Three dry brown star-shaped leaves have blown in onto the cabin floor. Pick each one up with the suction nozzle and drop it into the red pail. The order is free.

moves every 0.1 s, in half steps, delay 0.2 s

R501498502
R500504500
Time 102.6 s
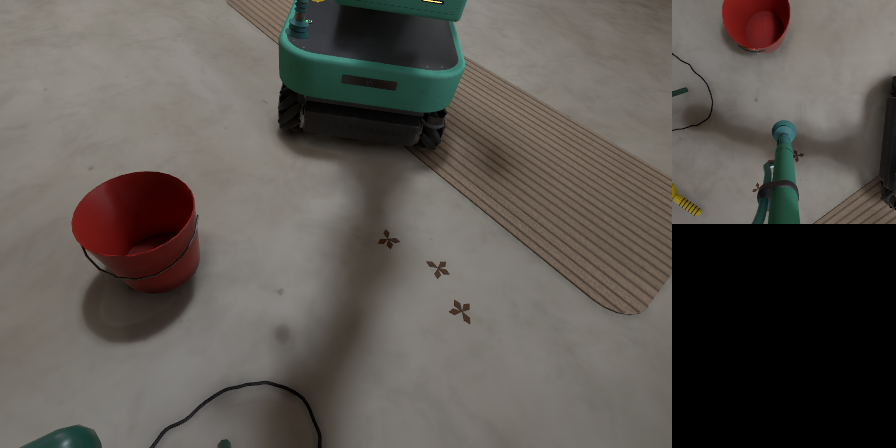C551 R491559375489599496490503599040e522441462

R500516500e500518500
R500534500e500536500
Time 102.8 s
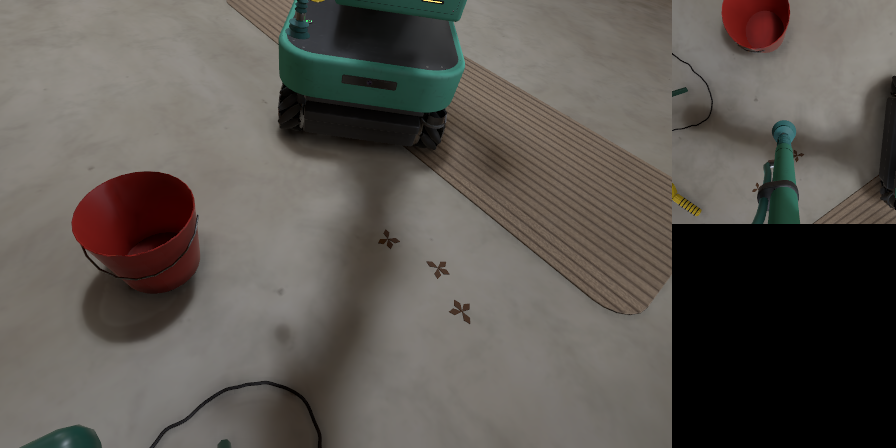C551 R491559375489599496490503599040e522441462

R501544502e500544500
R501542502e500542500
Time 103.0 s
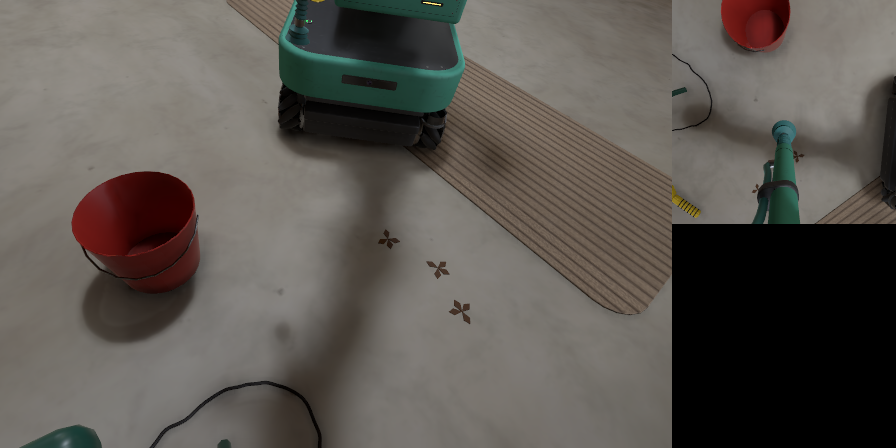C551 R491565375489599496490503599040e522445462

R501536502e501540502
R500522500e500530504
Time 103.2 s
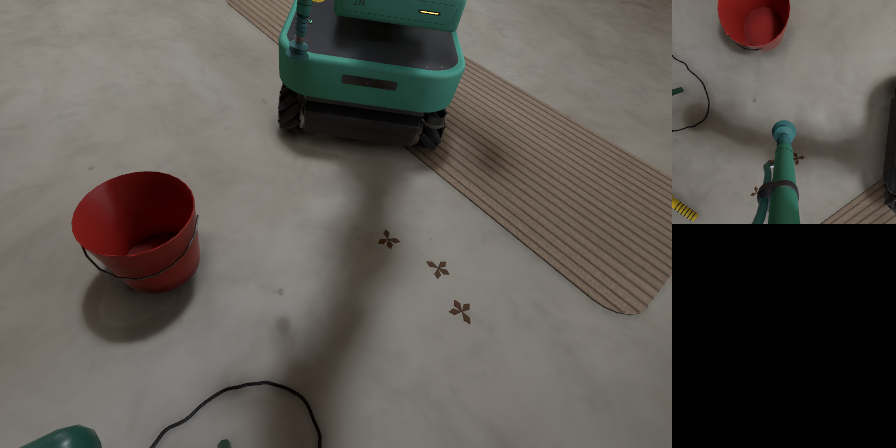C551 R491570375489599496490503599040e522450462

hold
hold
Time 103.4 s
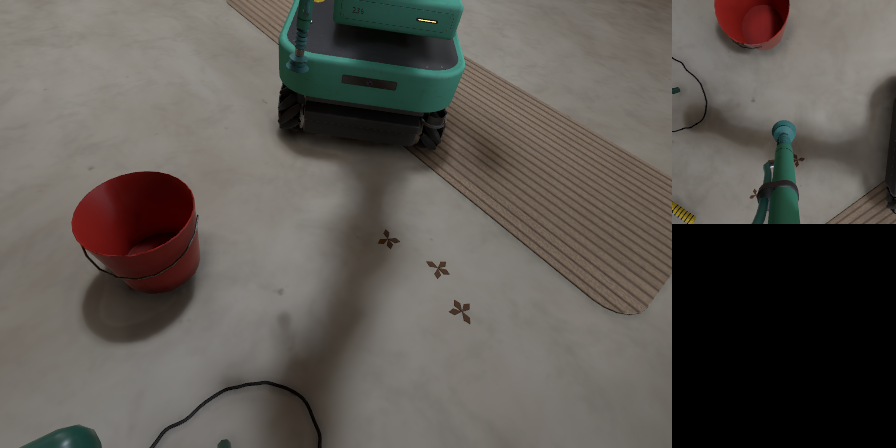C551 R491572375489599496490503599040e522453462

hold
hold
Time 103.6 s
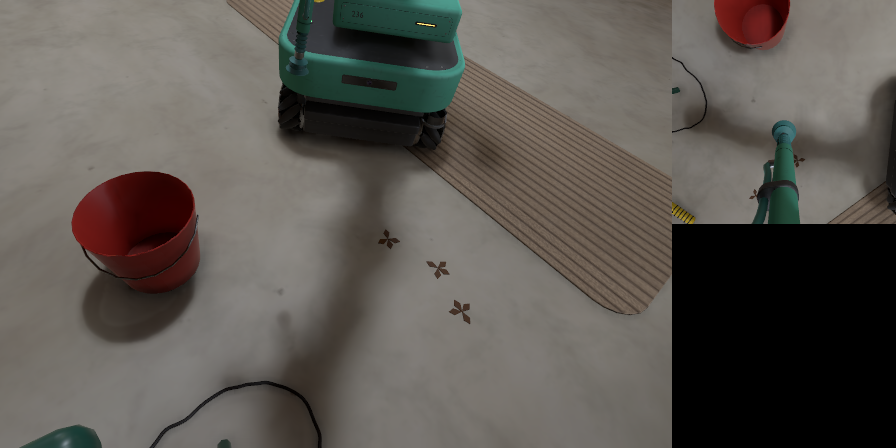C551 R491571375489599495490503599040e522454462

hold
R514510504500498500500
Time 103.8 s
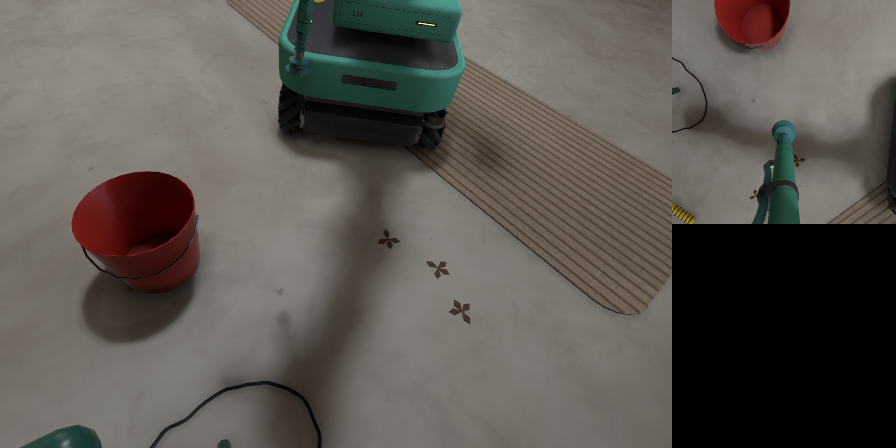C551 R491571375489599496490503599040e522454462

R530524503500494500500
R551542505501490497500
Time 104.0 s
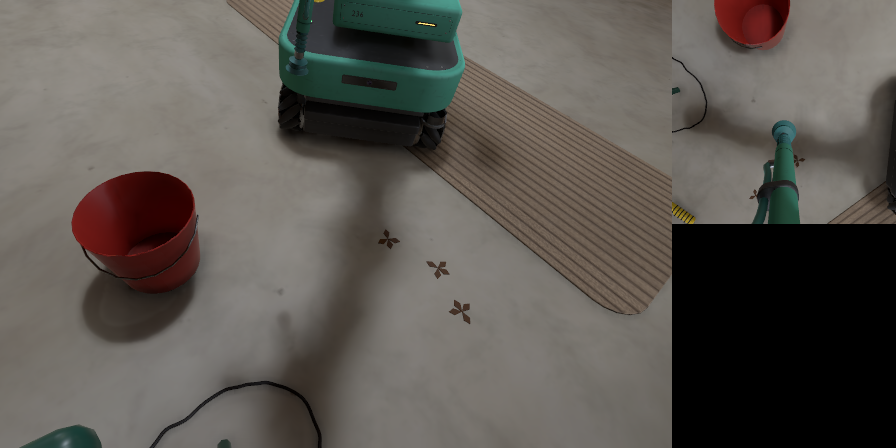C551 R493573375489599495489503599040e522454462

R569558506501488497500
R575566505501486497500
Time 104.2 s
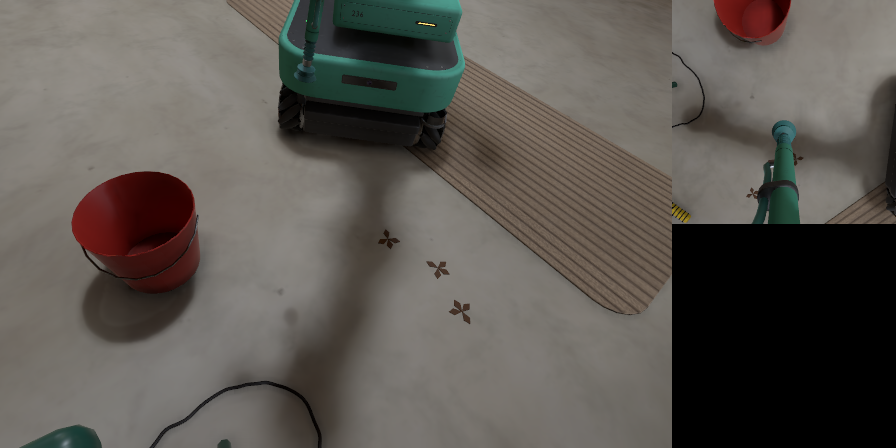C551 R499579376490599496485503599040e524454461

R575570505501484497500
R572574504501484495500
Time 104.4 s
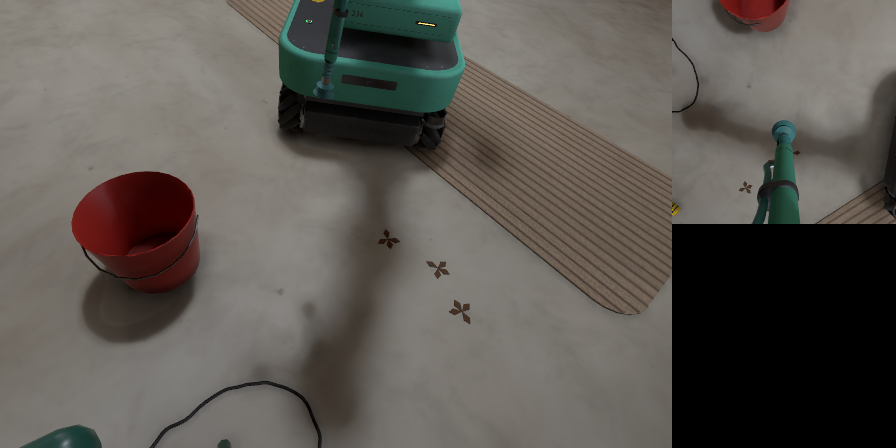C551 R505584376490599496481502598040e526456459

R570576505501486495500
R569578506501486495500
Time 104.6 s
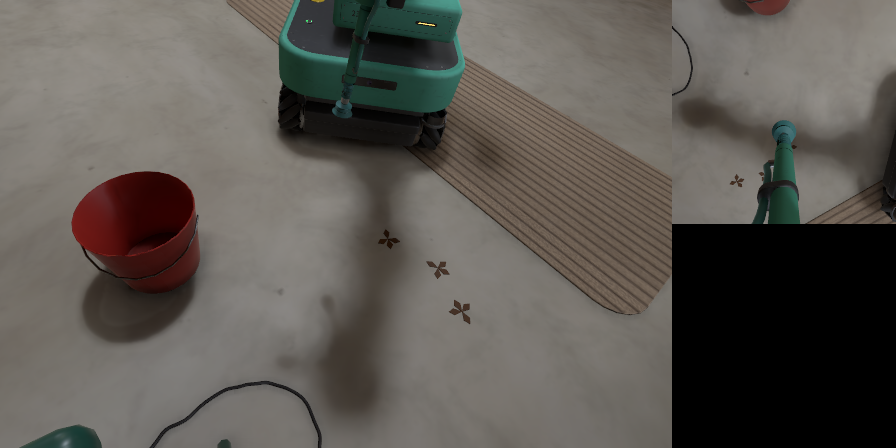C551 R515595377492600496474502596040e529458456

R566580506501486495500
R563582505501486495500
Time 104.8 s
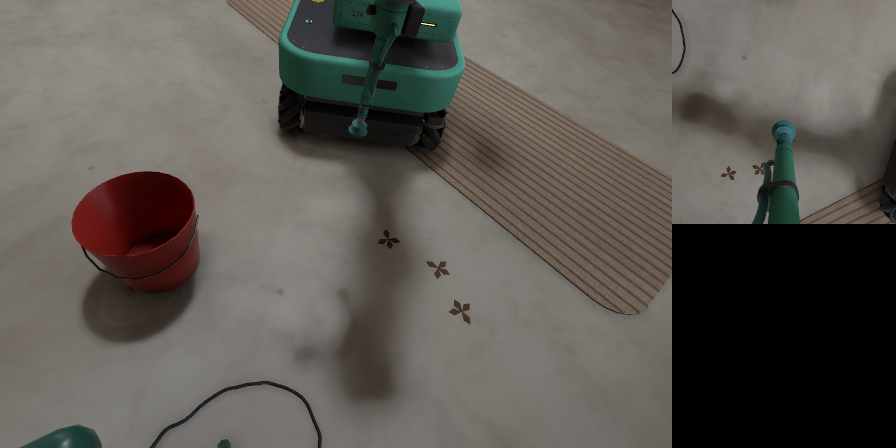C551 R523603377494600497469501595040e531461452

R560582504501486495500
R556584504501488495500
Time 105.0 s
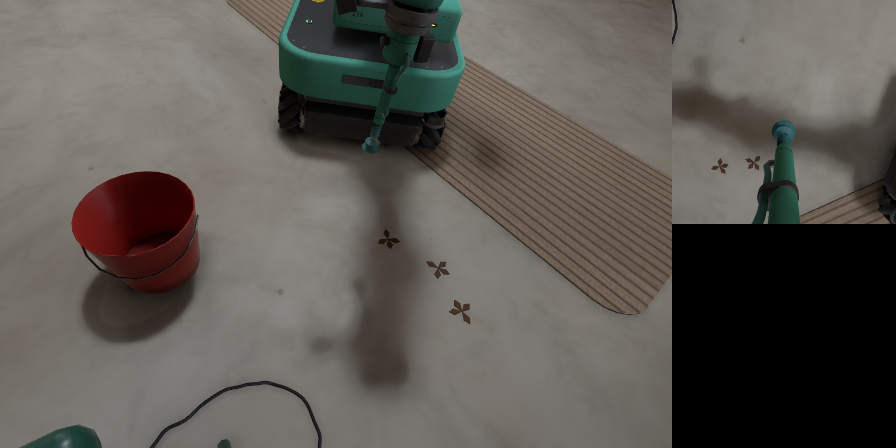C551 R528610378495600498465500594040e534466447

R553588504501490495500
R549590504500490496500
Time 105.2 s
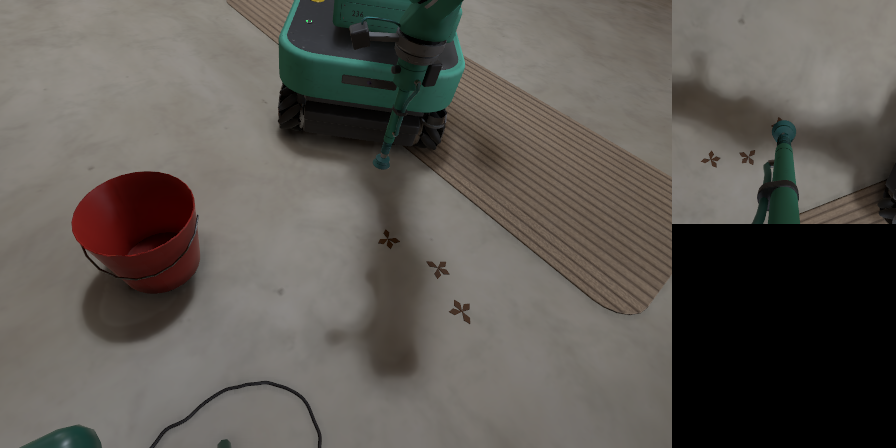C551 R535622378497600499460500592040e536471443

R544592504500490496500
R539592503501492497500
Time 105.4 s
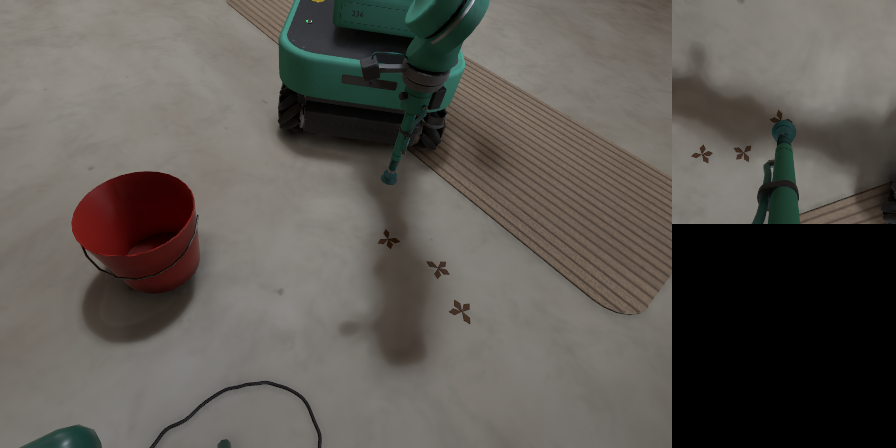C551 R540632379499600500456500590040e538477438

R532594502499494498500
R522584501497496499500
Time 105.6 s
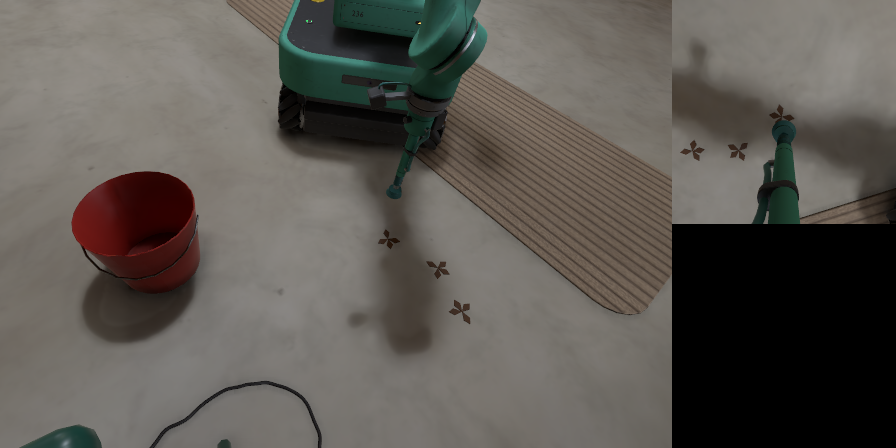C551 R544640379499600501454499589040e541485433

R513570502497496499500
R505548501
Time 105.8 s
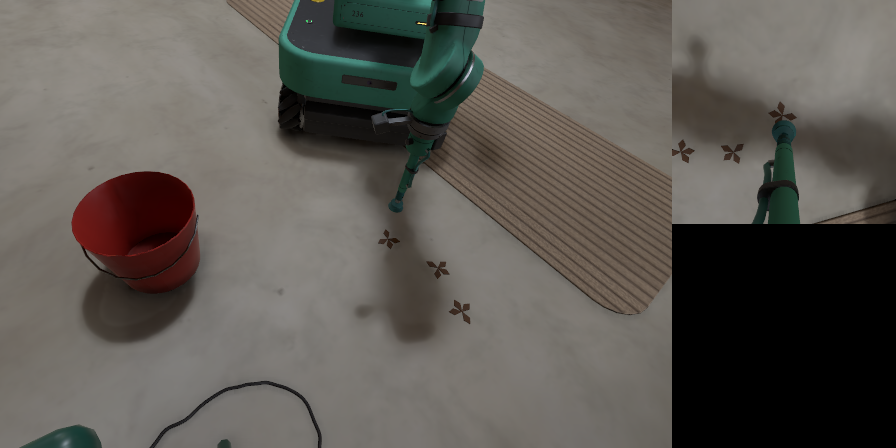C551 R546650379499600501453499588040e543492429

R502530499
R502512499
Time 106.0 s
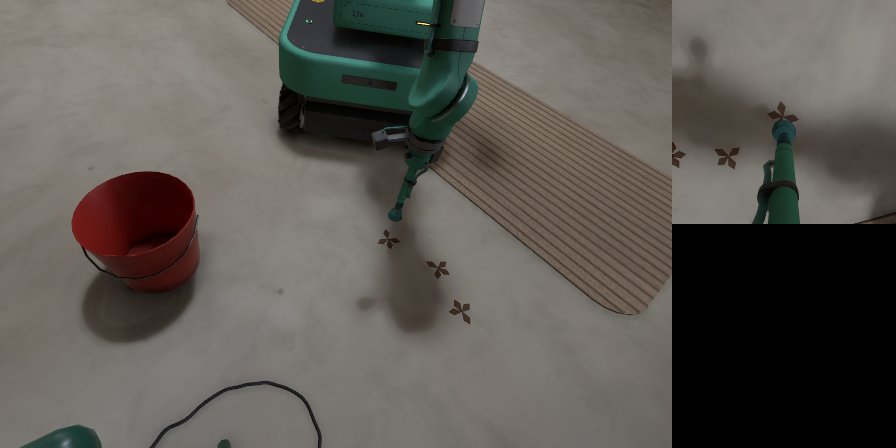C551 R547657379499600500452499588040e543496427

hold
hold
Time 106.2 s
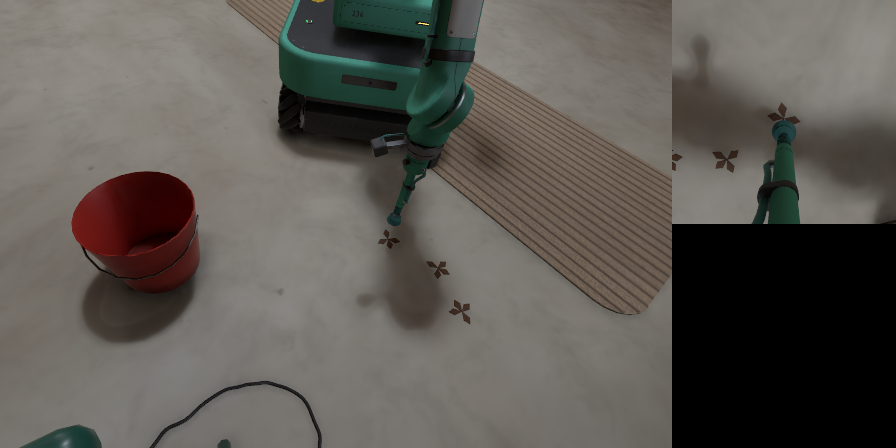C551 R547658379500600500452500588040e543498427

hold
hold
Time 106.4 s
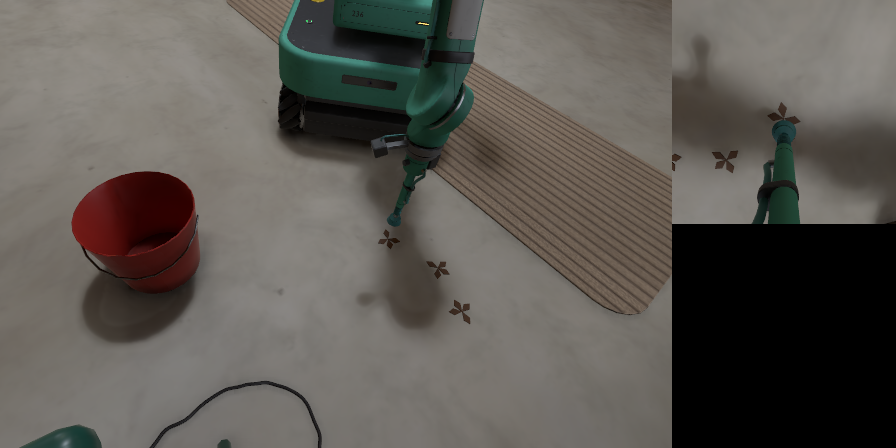C551 R547658379500600500452500588040e543498427

hold
hold
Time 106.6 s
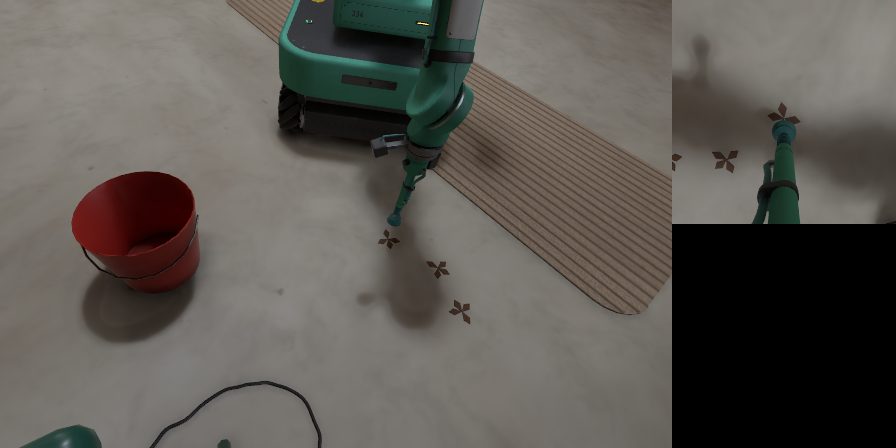C551 R547658379500600500452500588040e543498427

hold
hold
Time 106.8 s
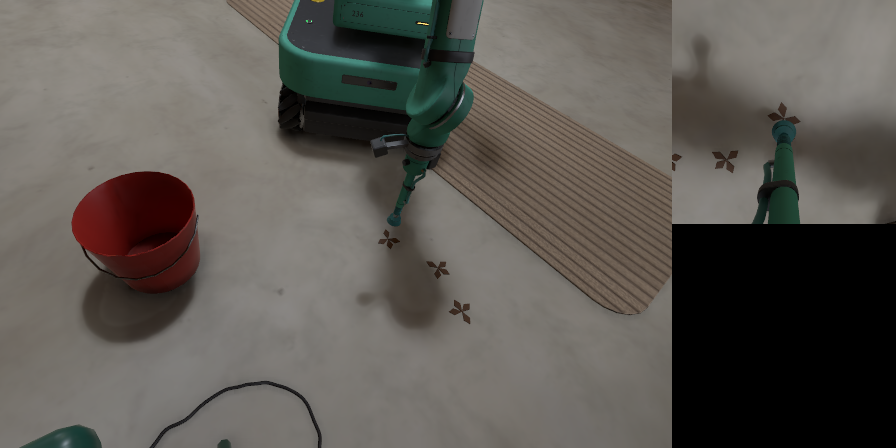C551 R547658379500600500452500588040e543498427

R500532500
R503566501
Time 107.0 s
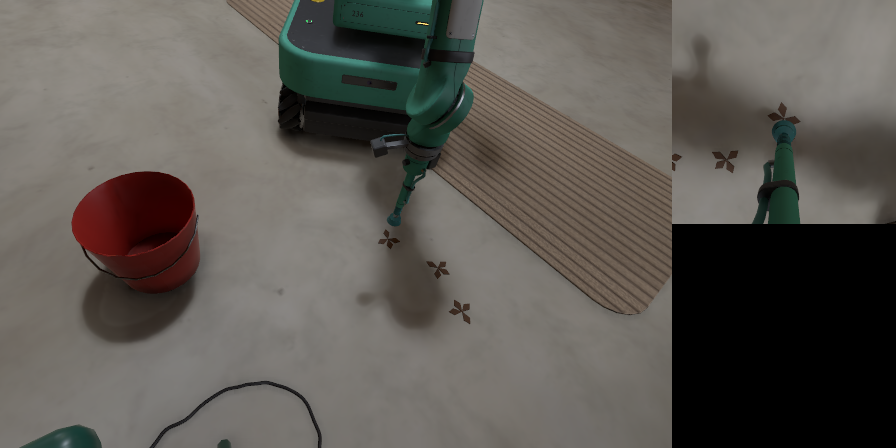C551 R547658379500600499452500588040e543498427

R503578505
R503564501
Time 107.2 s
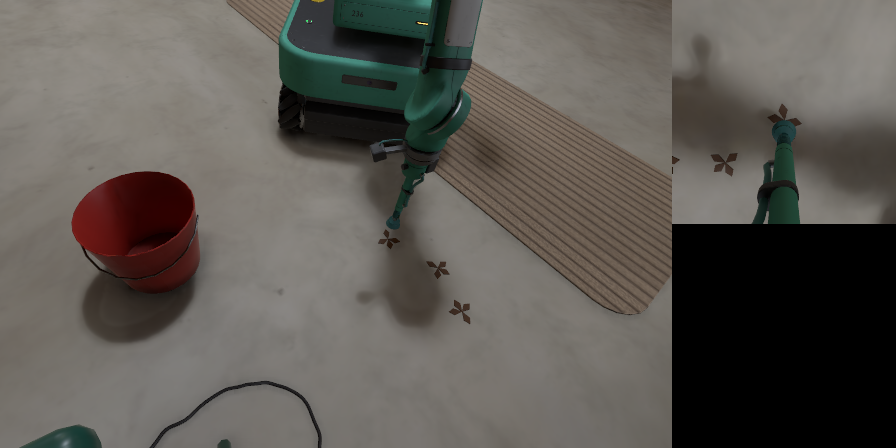C551 R548667379500600500452499588040e544504424

R503548501
R502530499
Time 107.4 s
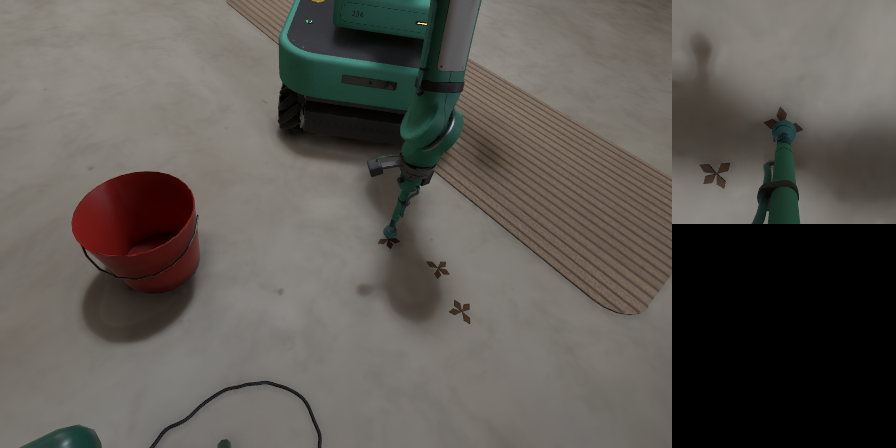C551 R548673380500600500452499588040e544510422

R499514498
hold
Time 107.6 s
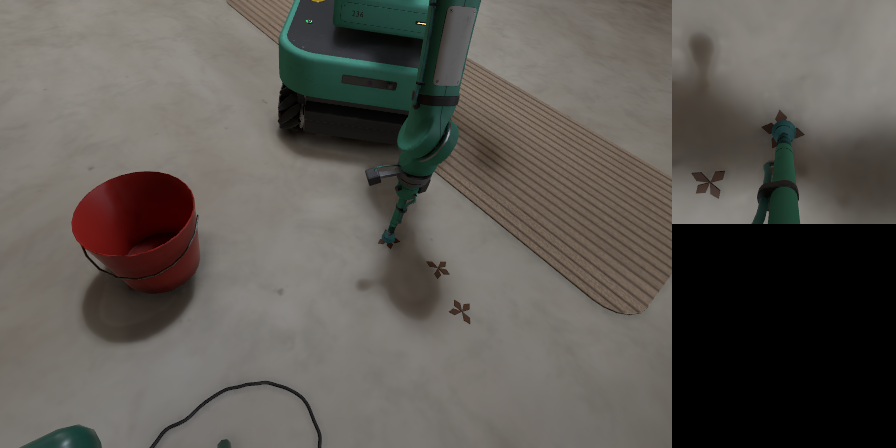C551 R548676379500600500452500588040e544513422

hold
R500500500500500500460
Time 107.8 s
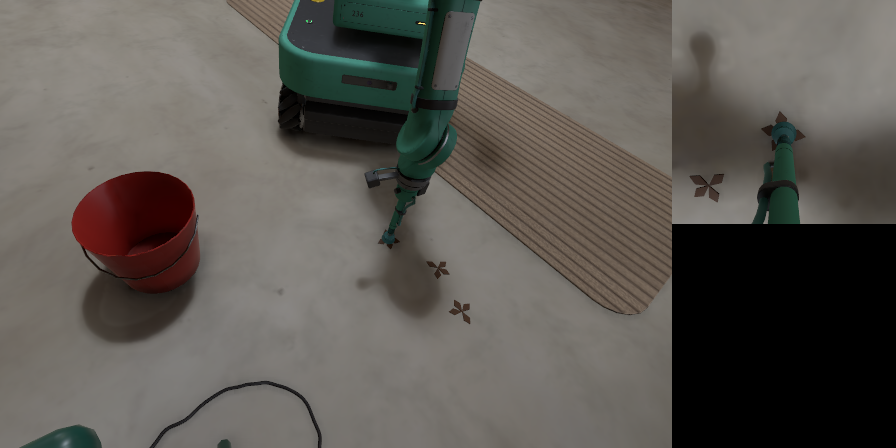C551 R548677379500600500452500588040e544514422

hold
hold
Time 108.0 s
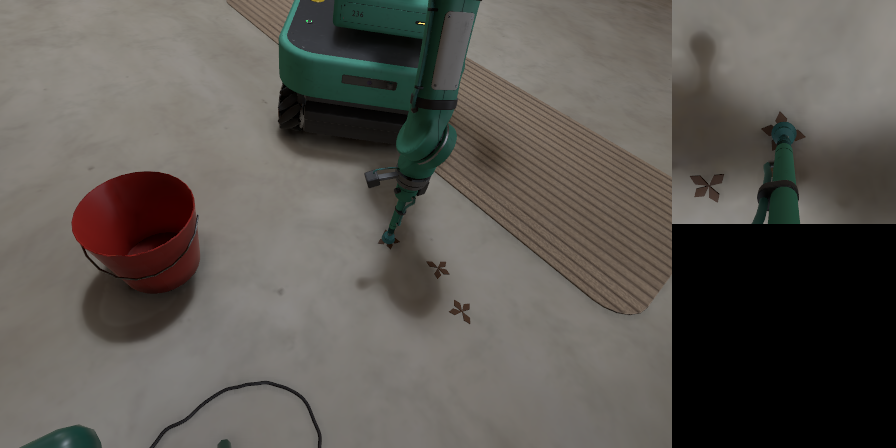C551 R548677379500600500452500588040e544514422

hold
hold
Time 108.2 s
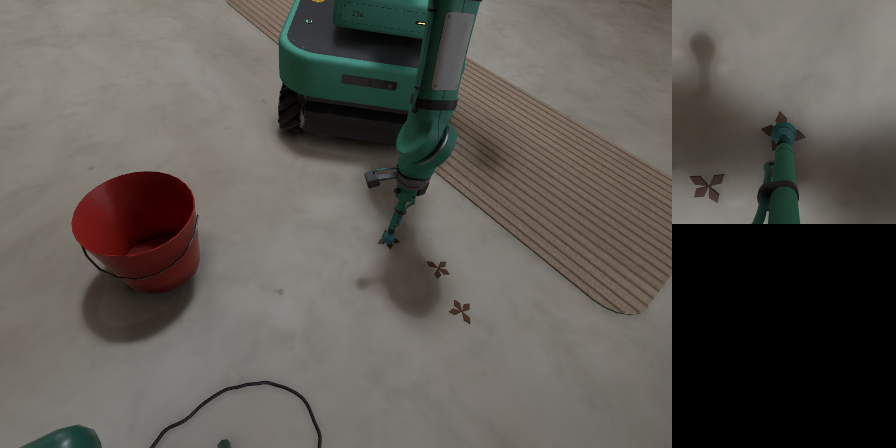C551 R548677379500600500452500588040e544514422

hold
hold
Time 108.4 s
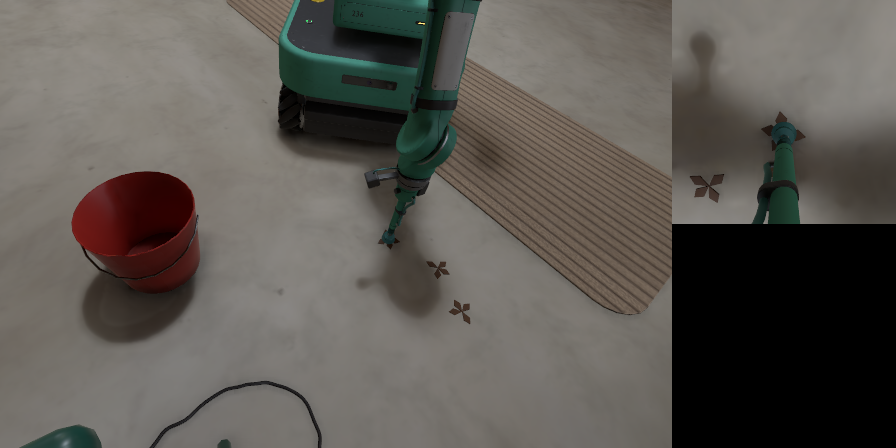C551 R548677379500600500452500588000e544514422

hold
R497484499
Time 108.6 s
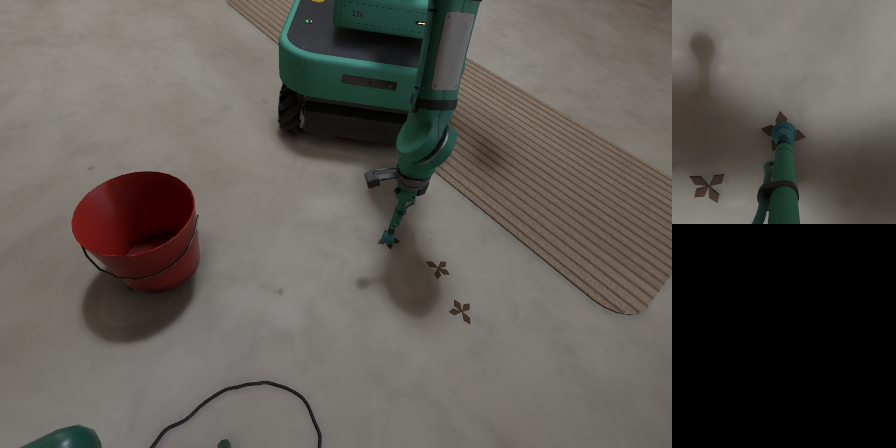C551 R548677379500600500452500588000e544514422

R490468499499502498500
R475446494495506499500
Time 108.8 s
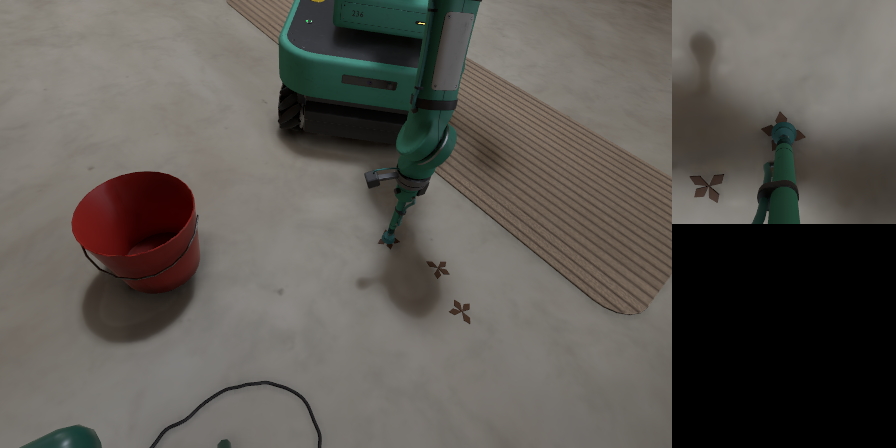C551 R547675379500600500452500588000e544513422

R458432492490508499500
R444422487484512500500
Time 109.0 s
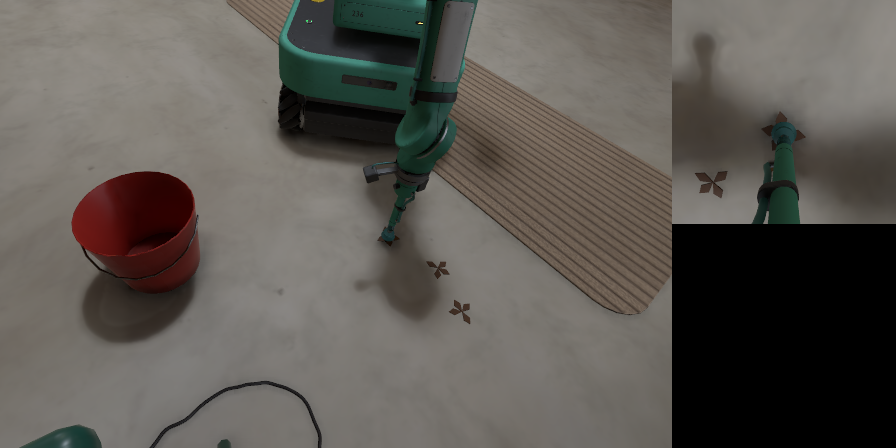C551 R545671379500600498454502589000e542508423

R432422486479514500500
R428422484475514501500
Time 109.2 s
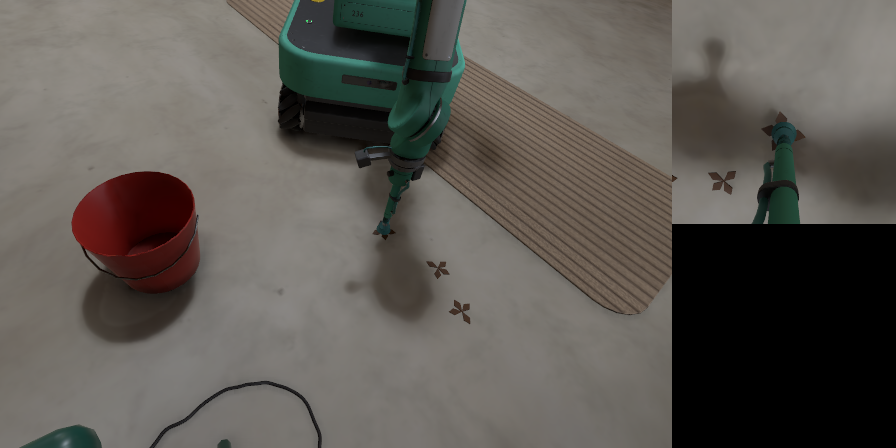C551 R539663377501600492457508590000e538500426

R424426484471516503500
R423430483470516504500
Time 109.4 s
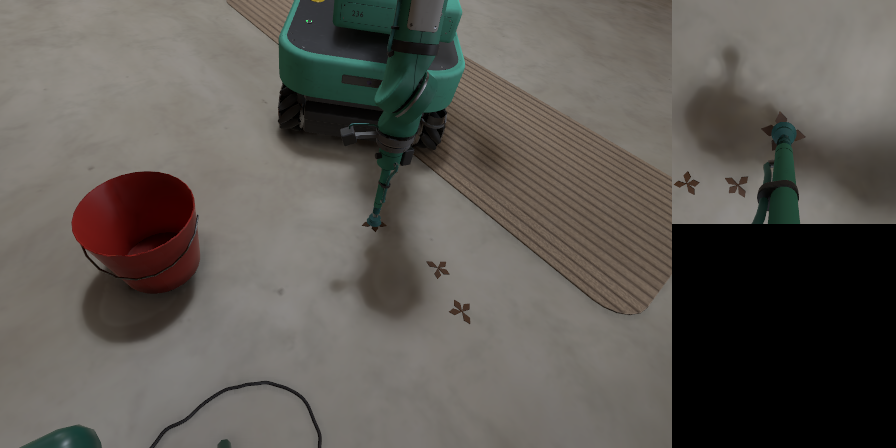C551 R529652375500598480463519591000e533492431

R421434484468516505500
R418438483468516505500
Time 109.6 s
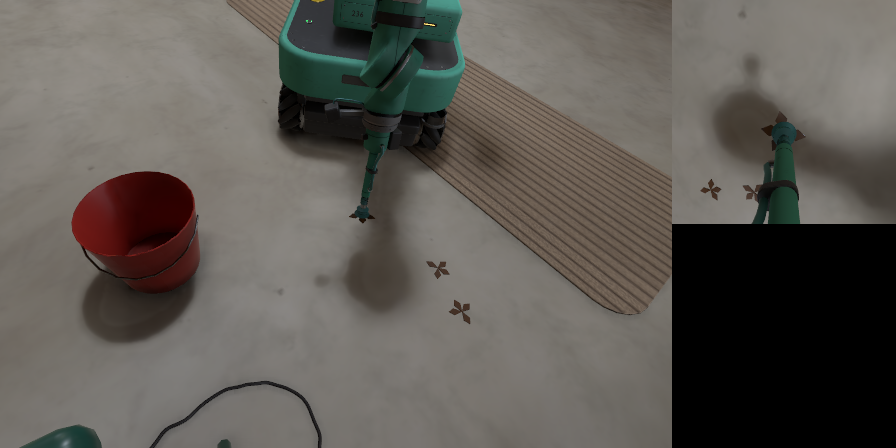C551 R523647374498596471468526591000e529486436

R414440483466516506500
R413442481467516507500
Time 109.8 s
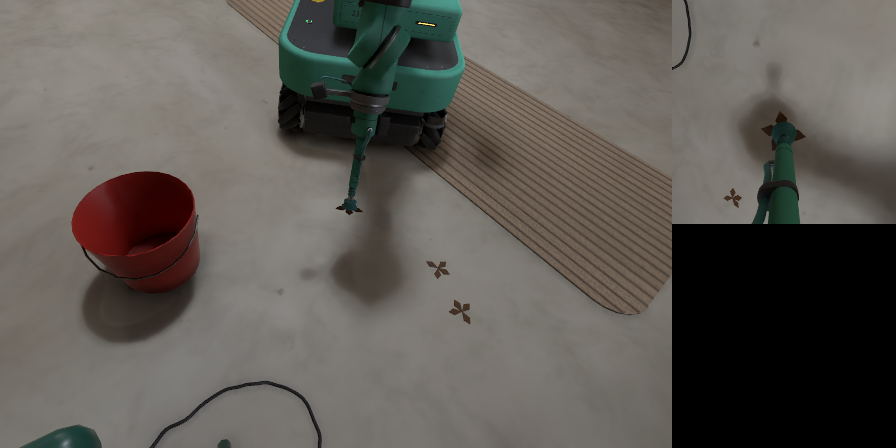C551 R515640372494592460473537589000e525482440

R413444481468516509500
R410446481469516511500
